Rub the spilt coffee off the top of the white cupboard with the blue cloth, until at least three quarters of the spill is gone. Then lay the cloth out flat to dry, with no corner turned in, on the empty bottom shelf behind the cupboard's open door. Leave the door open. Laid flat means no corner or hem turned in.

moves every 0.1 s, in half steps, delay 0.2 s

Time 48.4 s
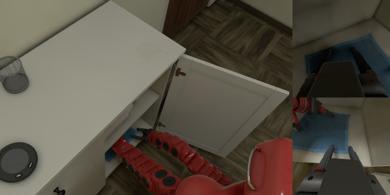C557 R524871423442566548564501576048e595807355 L469876440462565566587500550068e520806359

R489524505
hold
hold
hold
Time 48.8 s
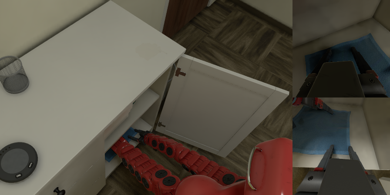C557 R522875424442564550566500575048e590805358 L469876440462565566587500550068e520806359

R502500498 L500500498
hold
hold
R505502495
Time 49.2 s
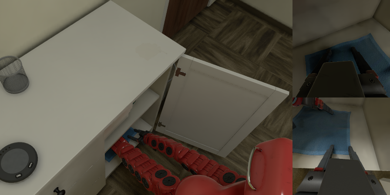C557 R522875424442564550566500575048e590805358 L469876440462565566587500550068e520806359

R511502493
R517502488
R520502485 L502500498
R516502486500498500500
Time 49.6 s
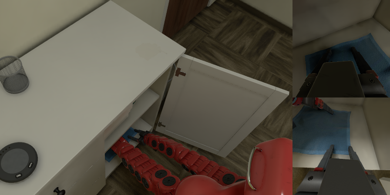C557 R524875423442564550566500575048e591807356 L469876440462565566587500550068e520806359

hold
hold
hold
hold
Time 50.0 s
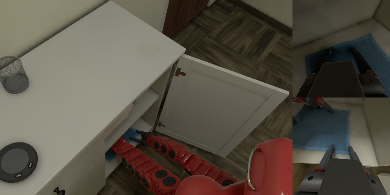C557 R525875422441564550565500576048e594809354 L469876440462565566587500550068e520806359

R507476495498498496500 L503486494
R513452492495494495500 L508472487500498500500
R525428487495490493500 L521456473
R532422480495488493500 L535446461
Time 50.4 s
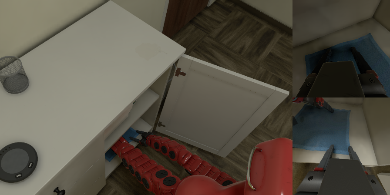C557 R526873422442565549565500576048e596809353 L470875439463566565587500550068e521808358

R541424471493488493500 L550442451500502502500
R548426464493486491500 L563444440500504500500
R556424461491484489500 L576450430498506498500
R561418458491482489500 L585454419
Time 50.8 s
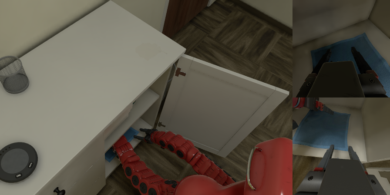C557 R532861418442569543560500580048e609807355 L476866431462566565586500550068e524812343

R563424458491482489500 L590456412496506497500
R544444468 L591456406496506497500
R524472481495492495500 L591456404494508497500
L591458402494512497500e502482401
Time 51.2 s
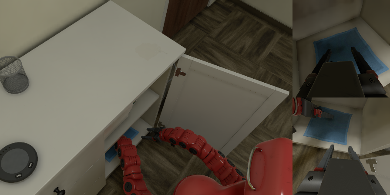C557 R543848412443574535552500585048e622801359 L492858415465568564588500548068e524813324

L588462398493514495500e502476403
L588462398493516495500
R502498498 L584464401493514495500e507470408
L572470416494512497500e509474426
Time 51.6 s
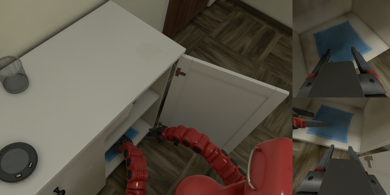C557 R543848411443575534551500586048e623800360 L505852400470571564591500542068e525810307

L556478435494510497500
L533486462
hold
hold
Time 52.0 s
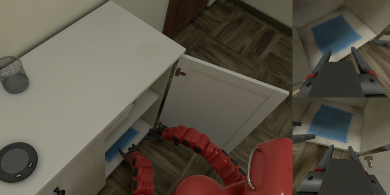C557 R543848411443575534551500586048e623801360 L516848388475573563593501537068e526806297

hold
hold
hold
hold
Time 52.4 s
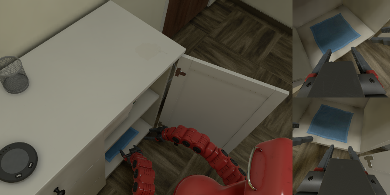C557 R543848411443575534551500586048e623801360 L516848388475574563593500536068e526806296

hold
hold
hold
hold
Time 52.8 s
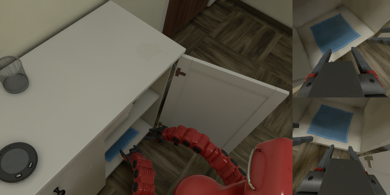C557 R543848411443575534551500586048e623801360 L516848388475574563593500536068e526806296

hold
hold
hold
hold
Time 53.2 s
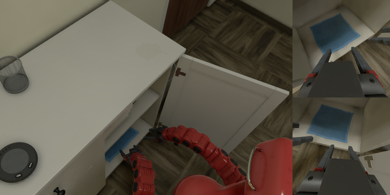C557 R543848411443575534551500586048e623801360 L516848388475574563593500536068e526806296

hold
hold
hold
hold
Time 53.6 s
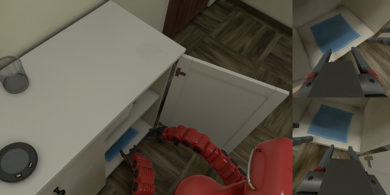C557 R543848411443575534551500586048e623801360 L516848388475574563593500536068e526806296

done
